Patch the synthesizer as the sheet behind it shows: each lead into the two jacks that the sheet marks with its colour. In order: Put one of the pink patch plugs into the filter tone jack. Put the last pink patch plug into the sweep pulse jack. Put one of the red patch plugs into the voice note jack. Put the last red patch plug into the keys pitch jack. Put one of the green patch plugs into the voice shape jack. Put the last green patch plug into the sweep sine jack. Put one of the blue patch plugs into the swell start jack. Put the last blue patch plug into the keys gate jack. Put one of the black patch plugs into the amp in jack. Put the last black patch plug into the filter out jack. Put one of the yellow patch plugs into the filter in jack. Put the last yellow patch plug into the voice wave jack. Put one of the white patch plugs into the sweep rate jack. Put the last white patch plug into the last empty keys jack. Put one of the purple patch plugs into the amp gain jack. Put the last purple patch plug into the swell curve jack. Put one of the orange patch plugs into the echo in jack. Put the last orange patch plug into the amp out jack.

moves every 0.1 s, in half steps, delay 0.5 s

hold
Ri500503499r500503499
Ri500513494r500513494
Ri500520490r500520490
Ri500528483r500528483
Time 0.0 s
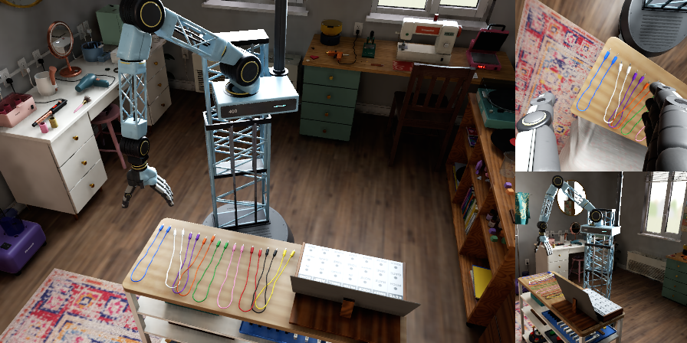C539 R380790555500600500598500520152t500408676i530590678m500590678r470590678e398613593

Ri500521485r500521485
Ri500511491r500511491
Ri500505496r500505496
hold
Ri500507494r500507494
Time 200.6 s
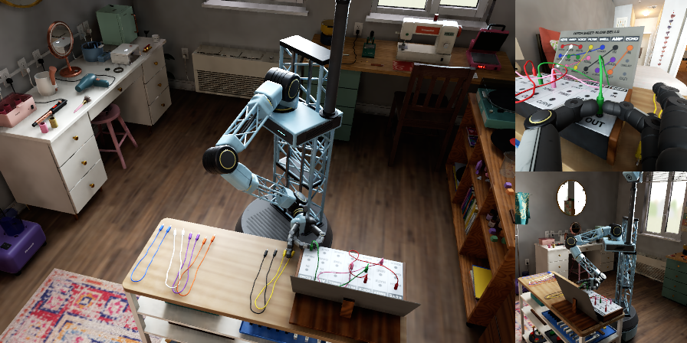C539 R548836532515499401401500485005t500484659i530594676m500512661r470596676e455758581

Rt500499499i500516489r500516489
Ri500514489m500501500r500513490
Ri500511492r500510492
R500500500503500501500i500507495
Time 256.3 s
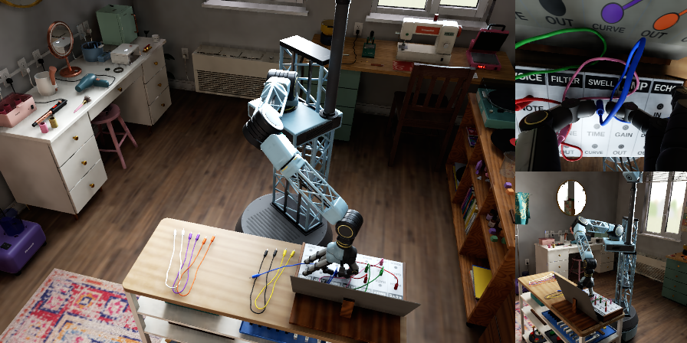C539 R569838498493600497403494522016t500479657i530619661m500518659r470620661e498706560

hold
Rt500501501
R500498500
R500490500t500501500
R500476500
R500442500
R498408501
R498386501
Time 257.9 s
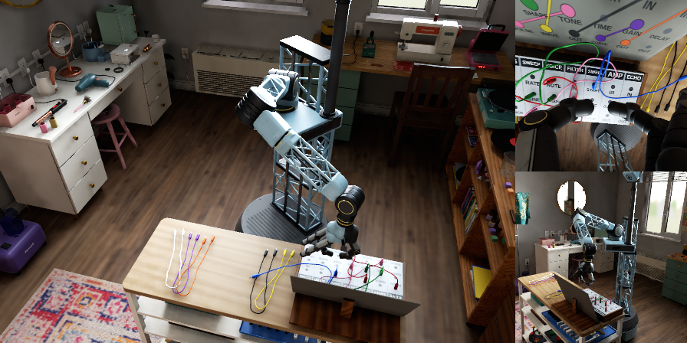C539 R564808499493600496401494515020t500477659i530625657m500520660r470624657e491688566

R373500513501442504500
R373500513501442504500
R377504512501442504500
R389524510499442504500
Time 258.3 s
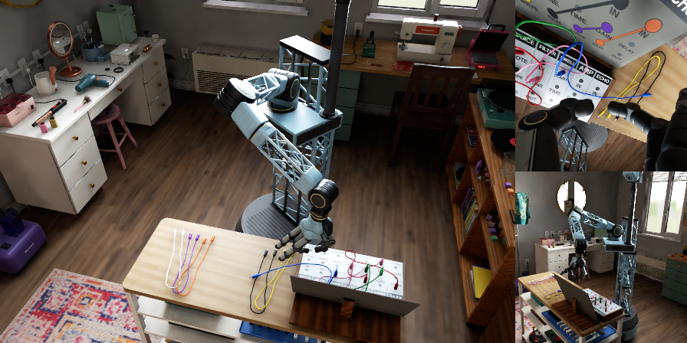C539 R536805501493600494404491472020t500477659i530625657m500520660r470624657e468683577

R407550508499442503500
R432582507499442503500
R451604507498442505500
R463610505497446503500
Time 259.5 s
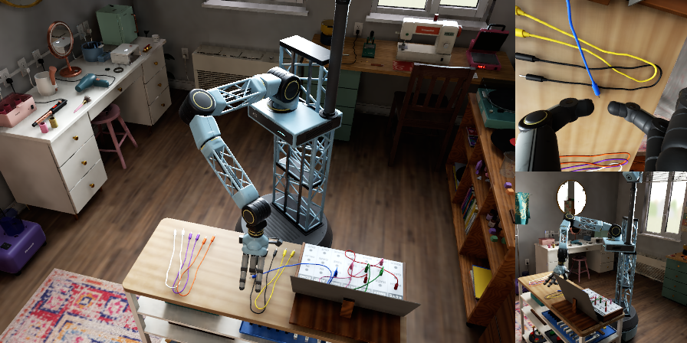C539 R489836506498599487486487402020t500477659i530625657m500520660r470624657e434705594

R500502500
R500506500501498496500
R501514502499496492500
R499532503498494482500
R499546504498490475500
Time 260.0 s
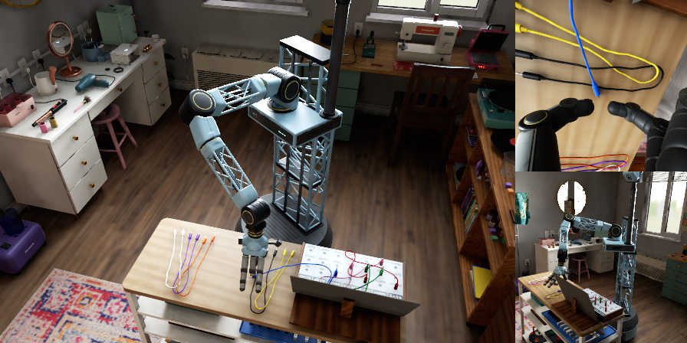C539 R489837506498599486486486402020t500477659i530625657m500520660r470624657e434705594

R497546503497490473500
R501538502496492478500
R500530500497496486500
R500524500
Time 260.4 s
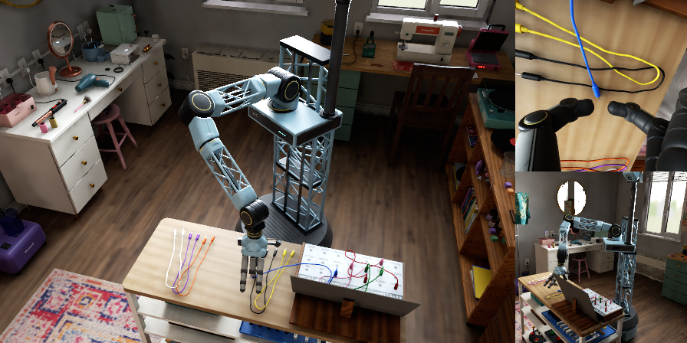C539 R489839506503599486488487402020t500477659i530625657m500520660r470624657e431710596

R500514500499500498500
hold
R498502501
Rt500502499m500499500
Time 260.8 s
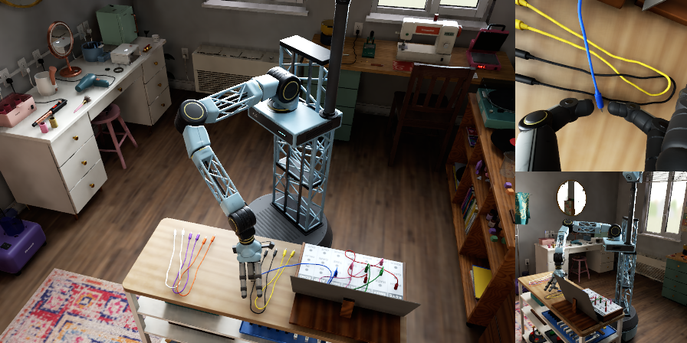C539 R490847506519597485492487401020t500477659i530625657m500520660r470624657e425721602

Rt500505499m500495500
hold
Rt500504500m500495500
Rt500503500m500495500
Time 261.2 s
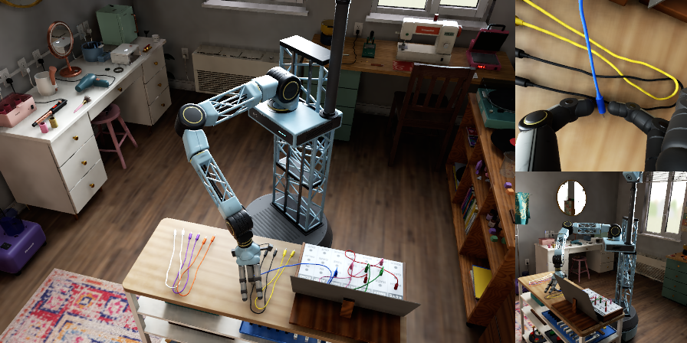C539 R490851506522596485492487401020t500477659i530625657m500520660r470624657e424725603

Rt500503500m500495500
Rt500504500m500495500
Rt500504500m500495500
Rt500501499m500498499
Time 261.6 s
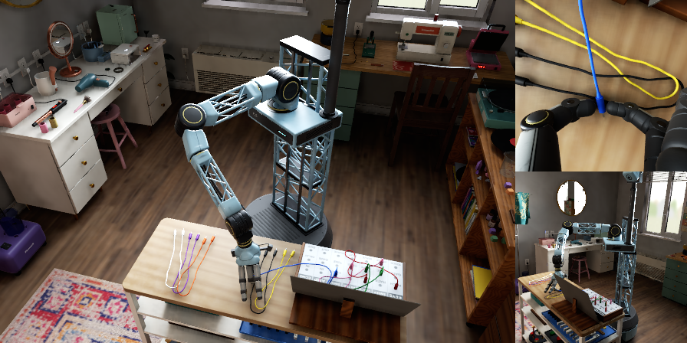C539 R490851506522596485492487401014t500480658i530625657m500517660r470624657e424725603

Rt500503497i500497503m500493495r500497503
Rt500506495i500493506m500488492r500493506
Rt500507495i500492506m500488492r500493506
Rt500509495i500492506m500487492r500492506
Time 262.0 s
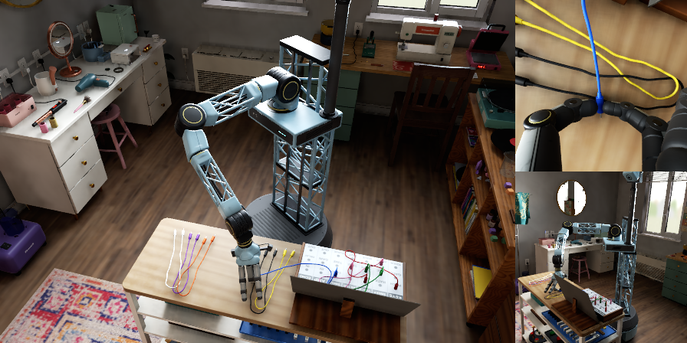C539 R490851506522596485492487401005t500484658i530625657m500512660r470624657e424725603

R500492500i500492506r500492506
R500480500i500492505r500492506
R500460500i500492505r500492505
R500446500i500492505r500493505
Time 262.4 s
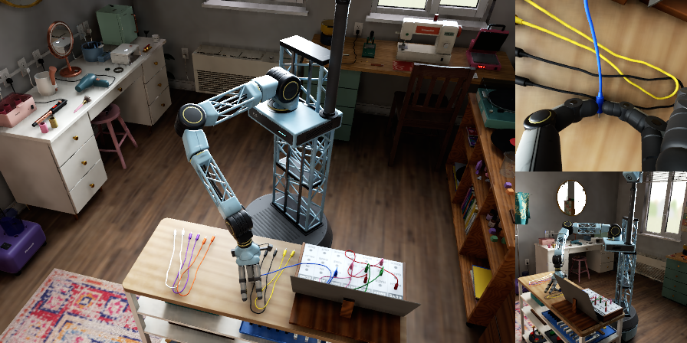C539 R490851506522596485492487401005t500483658i530622660m500511660r470622660e424725603

R500454500i500492505r500495503
R501472502i500492505r500496502
R500488500i500493503r500499500
Ri500496502r500498501
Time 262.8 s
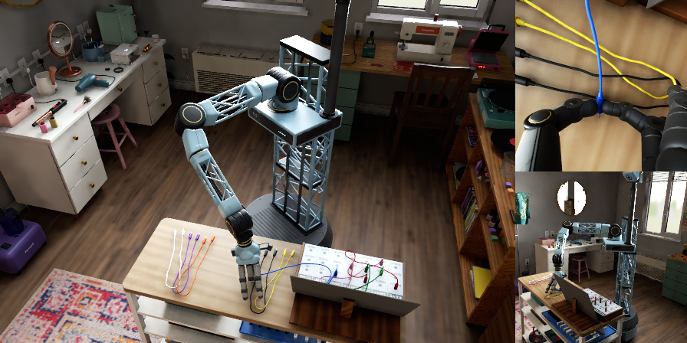C539 R490849506522596485492487401005t500484658i530611667m500511660r470612667e424724603

Ri500497501r500496502
Ri500497501
R500496500t500510494i500498501m500484490
R500486500500504500500t500516490i500501500m500476484r500498501
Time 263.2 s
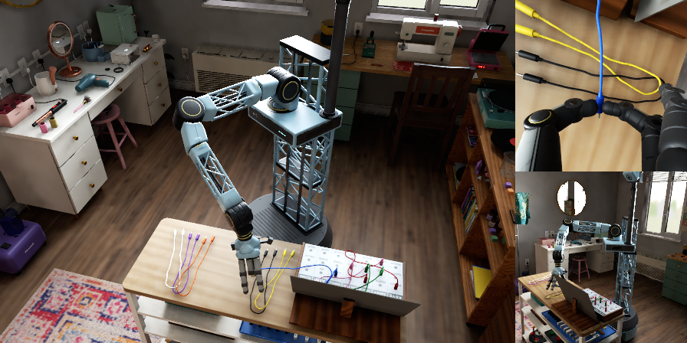C539 R490840506522596485492486401005t500484658i530600674m500511660r470604673e423718604

R501472502502512499500t500517489i500501500m500474482r500498501
R506456504502530499500t500518489i500499500m500473482r500497501
R515446507502544499500m500473481
R527452511502550499500r500497501
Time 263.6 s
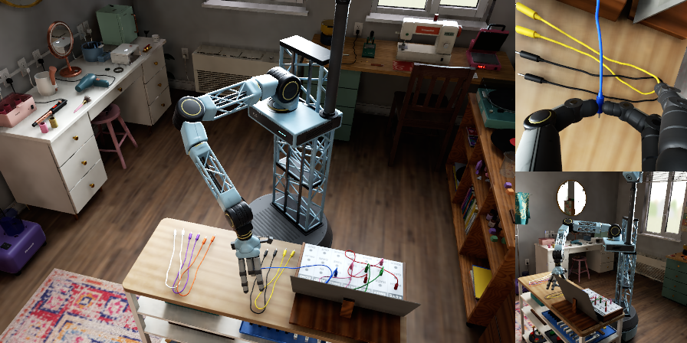C539 R490840506522596485492487401005t500484658i530595676m500511660r470600674e423718604

R538466516504552499500
R543476519503552497500
R547484519503550497500e529458479
R547490519501548497500e530470477
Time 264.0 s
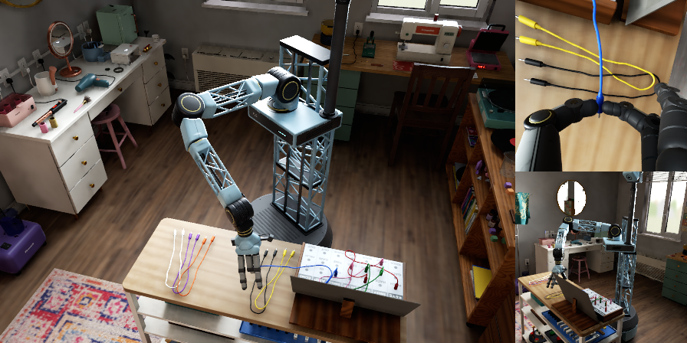C539 R490833507519597483477487404004t500484659i530595676m500511660r470597675e424708605

R543494519497546499500e514494486
R538494518491542499500e494522500
R536494517489540498500e482546504
R536496517483540500500e477566506
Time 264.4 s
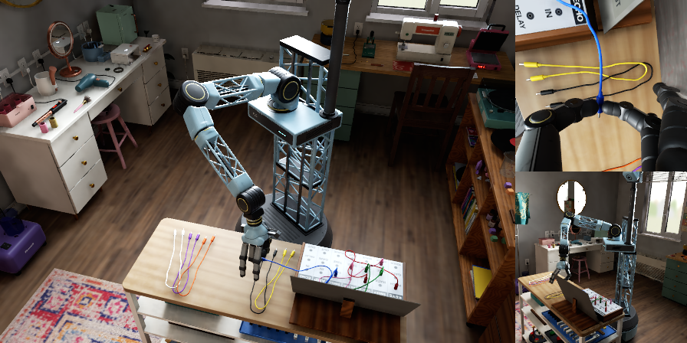C539 R498826510513597478442490419004t500484659i530595676m500511661r470596676e430696602

R533498516478540504500e483582500
R533498516472540506500e498572488
R533496516469540507500e513558476
R540498517464540506500
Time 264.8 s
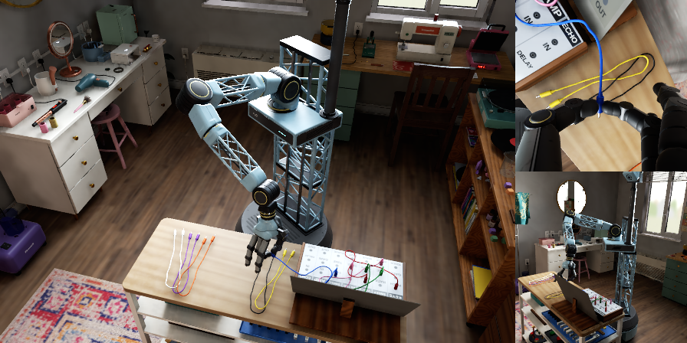C539 R507824514506596472419488443004t500484659i530595676m500511661r470596676e430700600

R545498520458540508500
R550498522455538510500
R556496527449528506500
R559496530447514500500e562580452
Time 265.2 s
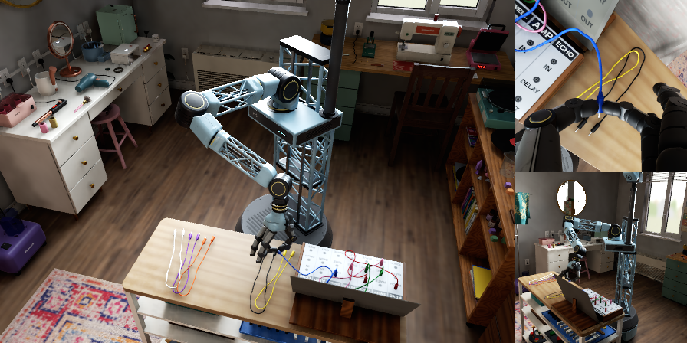C539 R513824516494591458407480468004t500484659i530595676m500511661r470596676e428711600

R559496530445502494500e550578467
R558498530447494489500
R555498529450484484500
R550500527452478483500
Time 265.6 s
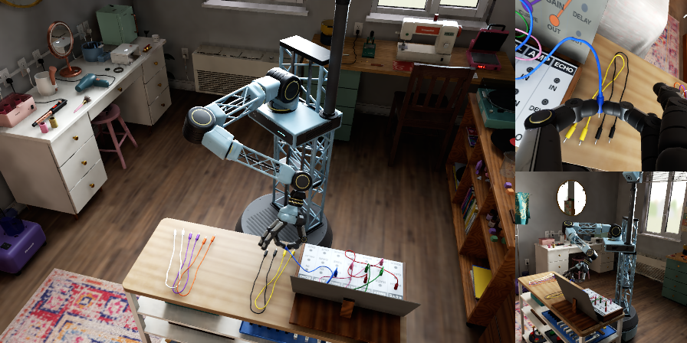C539 R522822520475575438404471503004t500484659i530595676m500511661r470596676e436724590

R545502524454470485500
R540508522457464486500
R529518517460464489500
R517536511466470493500
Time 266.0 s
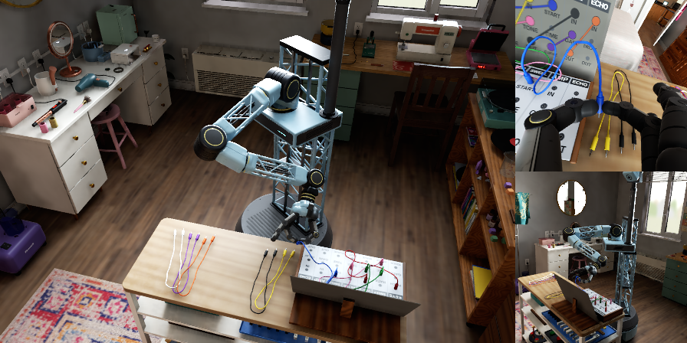C539 R534820525475548416404480517004t500484659i530595676m500511661r470596676e446739583

R511550507477476495500
R503552503489486498500
R499542503496496499500e514526497
R498526501
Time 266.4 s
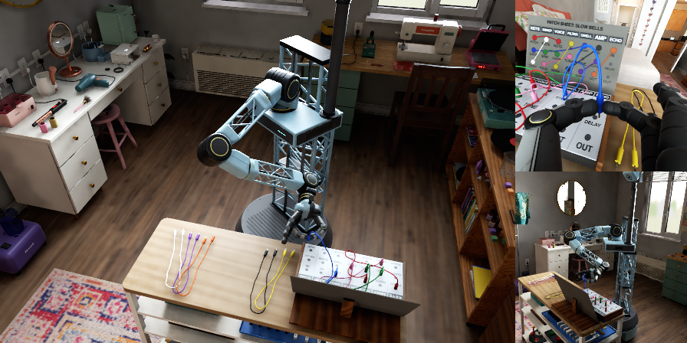C539 R546820530501515401400497499004t500484659i530595676m500511661r470595676e449748582

R500514500
hold
hold
hold
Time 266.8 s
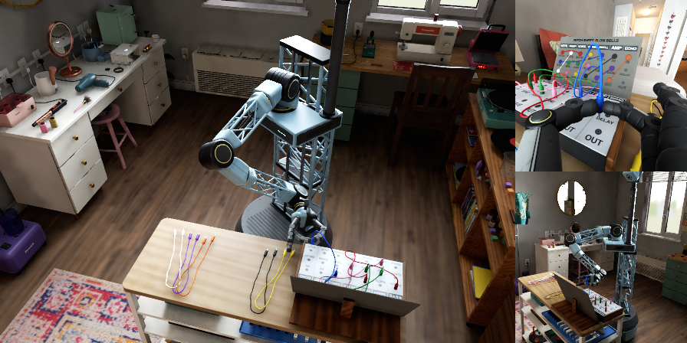C539 R548828531515500401401499485004t500484659i530595676m500511660r470595676e451753582

R499504503
R498508505
R498510507
R500510506
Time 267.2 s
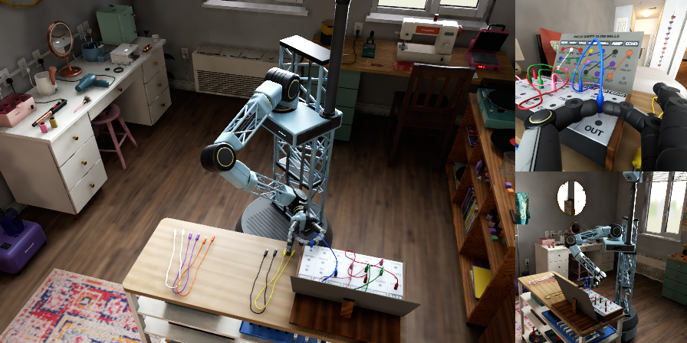C539 R548831531515500401401499485004t500484659i530595676m500511661r470595676e452755582

R501510502
R501508496
R500506494
R500506494
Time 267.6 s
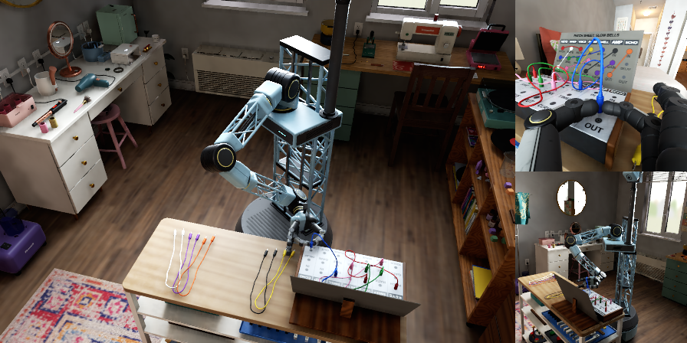C539 R548833532515500401401499485004t500484659i530595676m500511660r470595676e452756582

R501506496500500500500
hold
R500504500
R499504503
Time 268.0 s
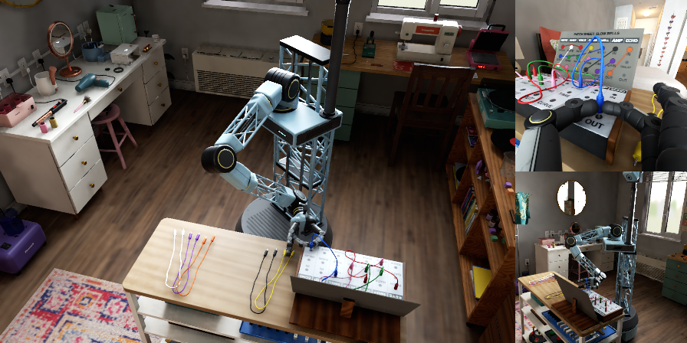C539 R548834532515499401401499485004t500484659i530595676m500511660r470595676e453758582

R499506503
R498508501
R498508501
R500506500
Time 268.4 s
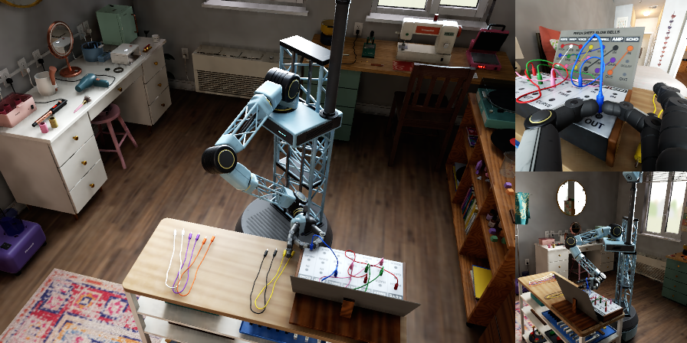C539 R548835532515500401401499485004t500484659i530595676m500511660r470595676e453758582

R500506500
hold
R498502501
hold
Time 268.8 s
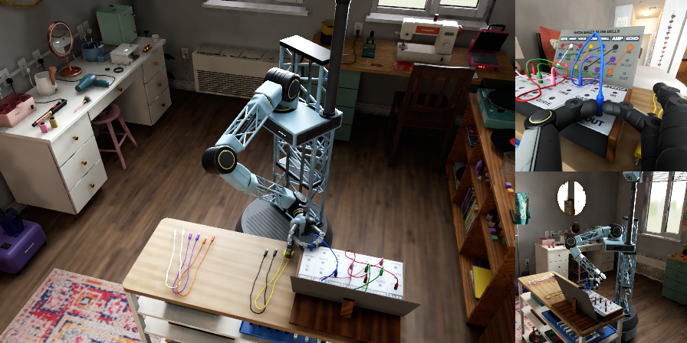C539 R548836532515499401401499485004t500484659i530595676m500511660r470595676e453759582

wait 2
Rt500514491m500479486r500499500
Rt500505497m500492496
Rt500499500m500500501r500501500
Rm500501500r500501500
R500500500t500499500
Rt500498500m500502500
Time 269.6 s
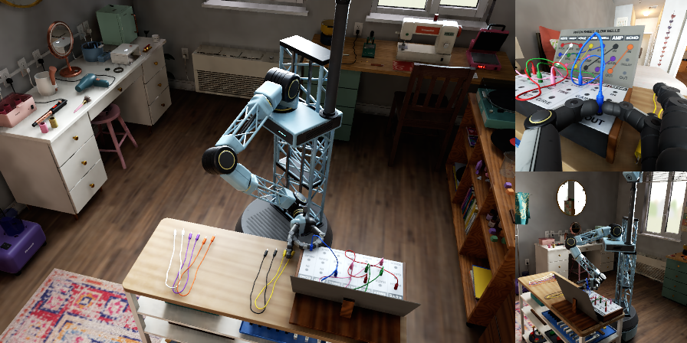C539 R548837532515499401401499485004t500484659i530595676m500511660r470595676e454759582

Rt500496500m500504500
Rt500494500i500510495m500507500r500509495
Rt500495499i500519489m500508499r500517491
Rt500497499i500520488r500517490
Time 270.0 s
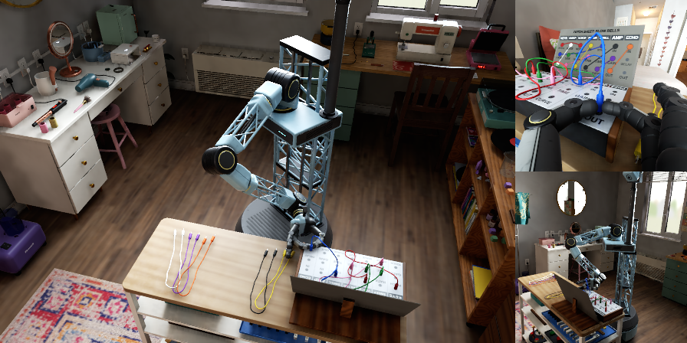C539 R548837532515499401401499485005t500483659i530595676m500511661r470596676e453759582

Ri500518488r500516489
Ri500511492m500501500r500512491
Ri500507494r500510492
R500500500503500501500i500504496
R500500500509500501500r500502498
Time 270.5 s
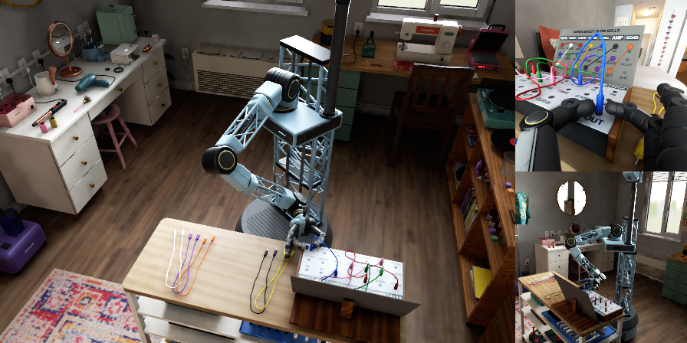C539 R548837532515499401401499485016t500478659i530604671m500518660r470604672e454759582

R500498500520502503500r500503497
R499496498532502506500t500501500
R501496496541502507500
R501496497547500507500
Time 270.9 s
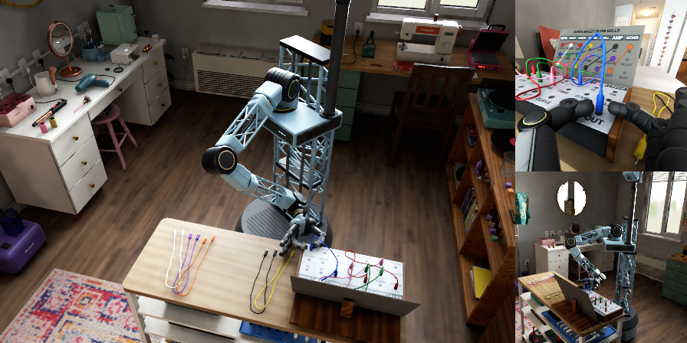C539 R548837532515499401401499485021t500477658i530622660m500521660r470622659e454759582

R499496498549500506500r500504496
R499496498548502508500
R501496497548502508500
R503496497548500508500
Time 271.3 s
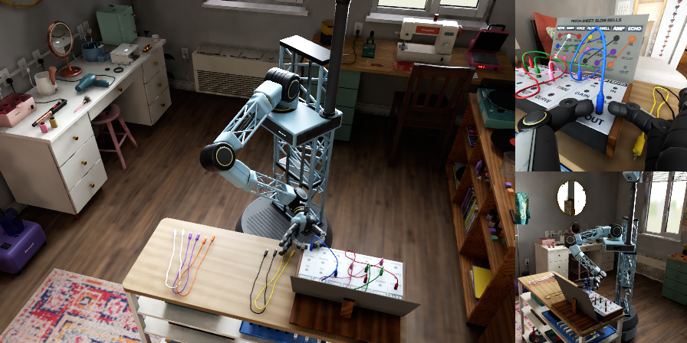C539 R548837531514513402401499486021t500477658i530624657m500521660r470622659e451753582

R501496497548500508500
R499496498548502508500
R499496498546502509500
R501496496543500508500
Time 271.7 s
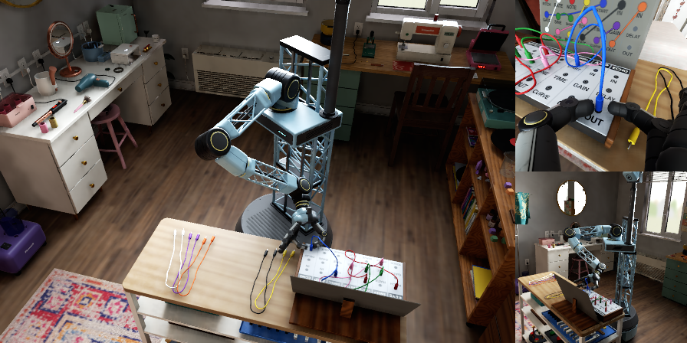C539 R548837531510549414401498487020t500477658i530624657m500521660r470622659e449731580

R501496496541500509500
R501496496539500509500
R499498496539500507500e558428490
R498498494537502508500e535464492
